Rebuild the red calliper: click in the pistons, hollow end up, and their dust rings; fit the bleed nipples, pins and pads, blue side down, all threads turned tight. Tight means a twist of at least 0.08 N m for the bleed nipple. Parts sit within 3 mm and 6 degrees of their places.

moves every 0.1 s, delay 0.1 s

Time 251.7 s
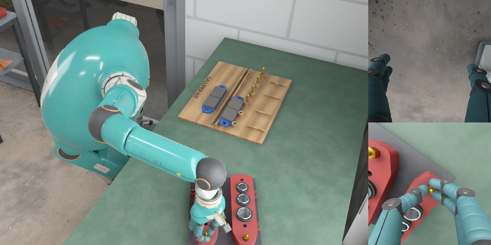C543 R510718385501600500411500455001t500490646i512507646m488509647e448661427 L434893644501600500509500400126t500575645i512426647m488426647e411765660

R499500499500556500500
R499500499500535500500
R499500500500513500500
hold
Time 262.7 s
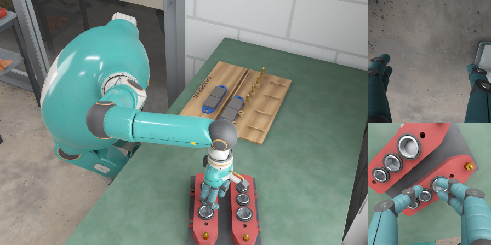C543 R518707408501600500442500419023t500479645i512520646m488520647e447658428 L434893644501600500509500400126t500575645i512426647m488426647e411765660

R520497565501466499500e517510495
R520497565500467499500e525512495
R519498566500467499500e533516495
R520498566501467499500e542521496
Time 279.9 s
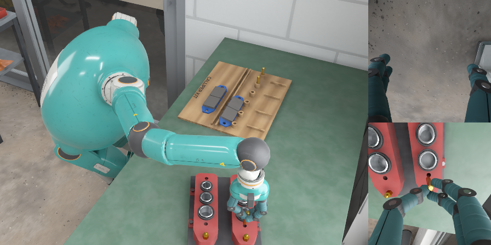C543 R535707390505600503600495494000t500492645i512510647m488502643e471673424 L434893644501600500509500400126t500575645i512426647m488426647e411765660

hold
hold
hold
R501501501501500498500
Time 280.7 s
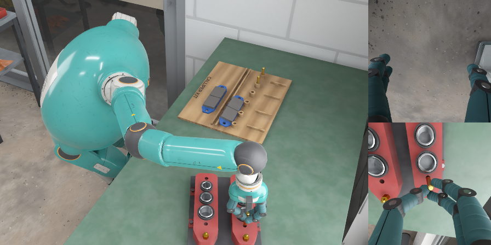C543 R535709391508600505599492493000t500492645i512510647m488502643e469673424 L434893644501600500509500400126t500575645i512426647m488426647e411765660

R500503500i500485493
R500504500
R500504500
R500505500
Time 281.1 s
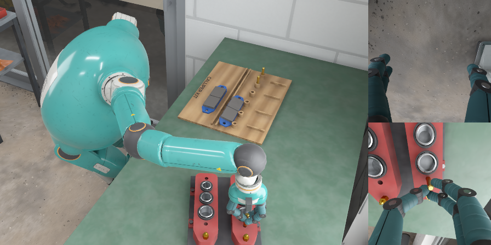C543 R535710391508599505599492493000t500492645i512510647m488502643e469673424 L434893644501600500509500400126t500575645i512426647m488426647e411765660

R500505500
R500505500
R500505500
R500505500
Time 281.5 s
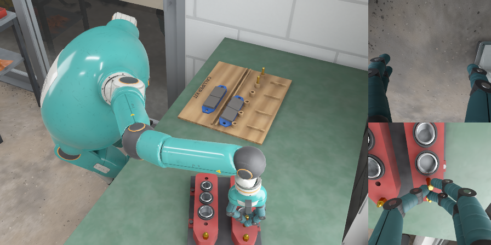C543 R535712391508599505599492493000t500492645i512510647m488502643e468673423 L434893644501600500509500400126t500575645i512426647m488426647e411765660

R500505500
R500505500
R500505500
R500505500
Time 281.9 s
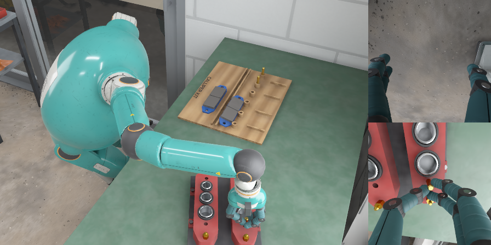C543 R535714391508599505599492493000t500492645i512510647m488502643e467673423 L434893644501600500509500400126t500575645i512426647m488426647e411765660

R500505500
hold
hold
hold
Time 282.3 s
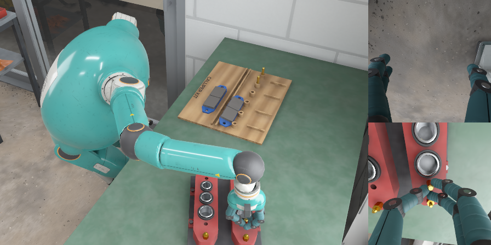C543 R535716391509599506599492493000t500492645i512510647m488502643e466673423 L434893644501600500509500400126t500575645i512426647m488426647e411765660

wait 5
R501499500t500504499i500492497m500499500
R501498500t500501500i500499500m500499500
R500498500t500499500i500501500m500502500
R500497500t500498499i500503499m500503500
R500493500t500497499i500503499m500505500
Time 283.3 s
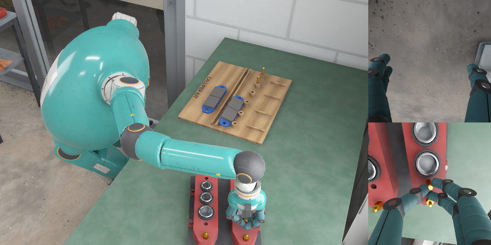C543 R535716391508599505599492493000t500490646i512511648m488502644e467673423 L434893644501600500509500400126t500575645i512426647m488426647e411765660

R500488500t500492499i500507499m500510501
R500483500t500490500i500507500m500513502
R500481501m500512502
R500488503m500508502
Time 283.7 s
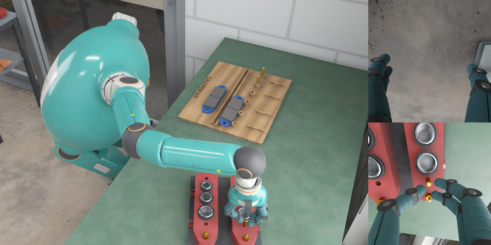C543 R535711391509599506599492493014t500483645i512517646m488511644e468673424 L434893644501600500509500400126t500575645i512426647m488426647e411765660

R501495507
R504498520
R508497536
R510497550m500501500
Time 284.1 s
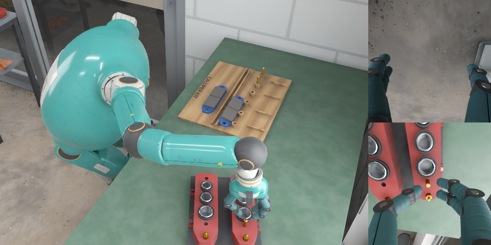C543 R536707395509599505599492493023t500479645i512520647m488519646e468673424 L434893644501600500509500400126t500575645i512426647m488426647e411765660

R512496559500500500500
R513496563
R513496564
R512496564
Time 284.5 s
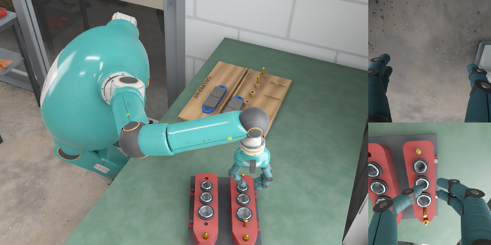C543 R541706419508600504599492494024t500479645i512520647m488520646e466672424 L434893644501600500509500400126t500575645i512426647m488426647e411765660

R512496564500500500500
R513497564
R513498564
R512499563501500501500e534500514
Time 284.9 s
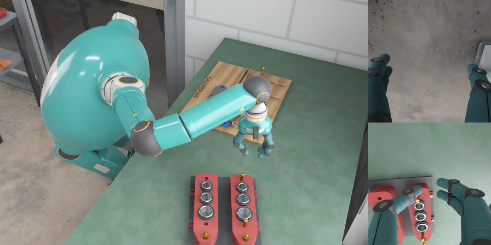C543 R547704446508600503599492494024t500479645i512520647m488520646e475673426 L434893644501600500509500400126t500575645i512426647m488426647e411765660

R512499563e537499518
R512499564e538499521
R513500564500500500500e539500525
R513500564e540499530
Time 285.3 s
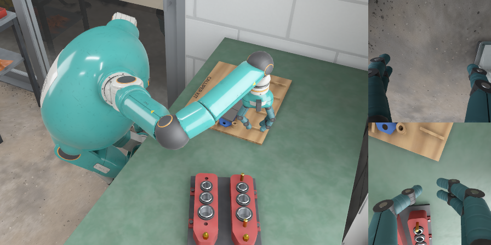C543 R551704470507600504600493494024t500479645i512520647m488520646e491673433 L434893644501600500509500400126t500575645i512426647m488426647e411765660

R512501563e540500534
R512502563500500500500e537498537
R512503563
R512503564
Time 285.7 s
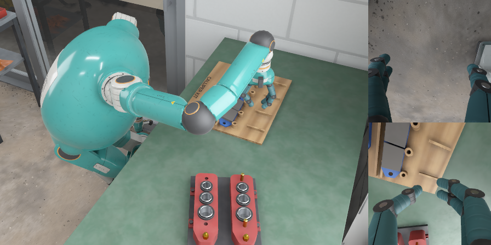C543 R557704497507600503600493494024t500479645i512520647m488520646e508673447 L434893645501600500509500400126t500575645i512426647m488426647e411765660

R512503563500500500500
R512503563
R512505563500500500500e521497553
R512510561e517498553
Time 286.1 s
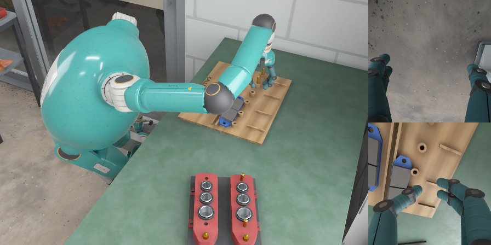C543 R563706528506600503600494494024t500479645i512520647m488520646e521672468 L434893644501600500509500400126t500575645i512426647m488426647e411765660

R511515556e513502549
R508518542
R505518527
R502510512500500500500
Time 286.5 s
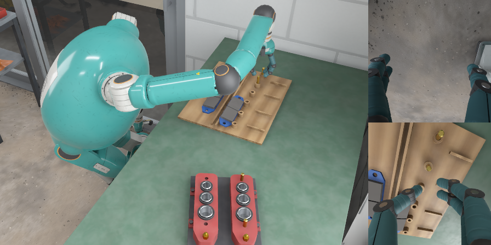C543 R568711551506600502600494494024t500479645i512520647m488520646e527673489 L434893644501600500509500400126t500575645i512426647m488426647e411765660

hold
R500500500
hold
R500501500t500503500i500495500m500497500
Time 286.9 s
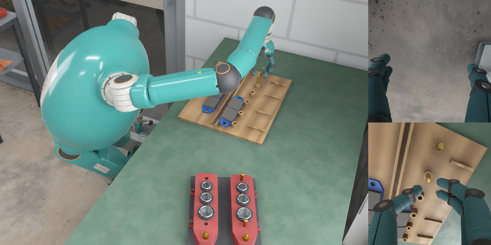C543 R568714555506600502600494494024t500479645i512520647m488520646e528674492 L434893644501600500509500400126t500575645i512426647m488426647e411765660

R499506500t500504500m500496500
R499512501501500500500i500495500
R499514501t500504500i500494499m500496500
R500513500t500504501i500495500m500496501
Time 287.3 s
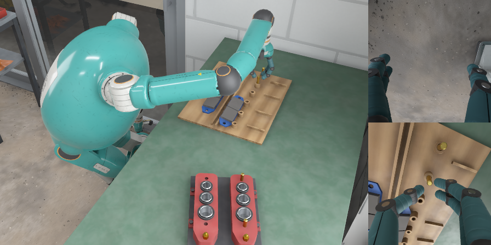C543 R568717555506600503600495494016t500482645i512515647m488516646e528676491 L434893644501600500509500400126t500575645i512426647m488426647e411765660

R501509500t500504500i500495500m500496500
R501506500t500505500i500495500m500495500
Rt500505500i500495500m500494500
Rt500502500i500499500m500495500
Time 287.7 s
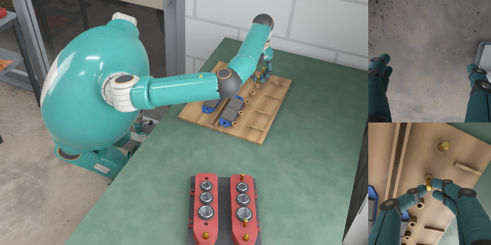C543 R568721555506600503600494494007t500487645i512510647m488512647e529678490 L434893644501600500509500400126t500575645i512426647m488426647e411765660

Rt500499500m500495500
Rt500503499i500496499m500498499
Rt500508497i500493497m500496498
Rt500512495i500490496m500494497
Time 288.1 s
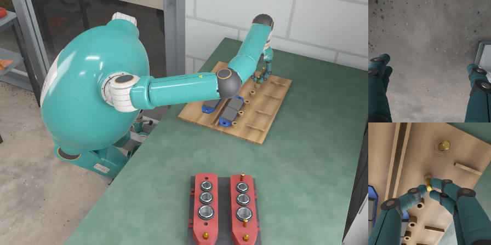C543 R568721555506600503600494494002t500488646i512509647m488506646e529678490 L434893644501600500509500400126t500575645i512426647m488426647e411765660

Rt500512495i500489495m500494497
Ri500488495
Ri500487495
hold
R500499500
R500496500
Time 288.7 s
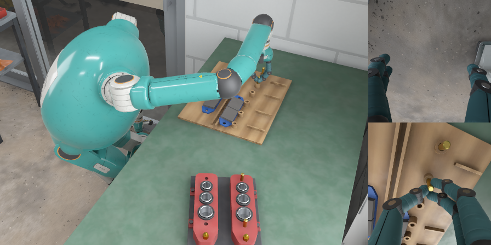C543 R568721555506600503600495494000t500491645i512510647m488502644e529678490 L434893644501600500509500400126t500575645i512426647m488426647e411765660

R500491500
R500487499
R500483499
R500478499
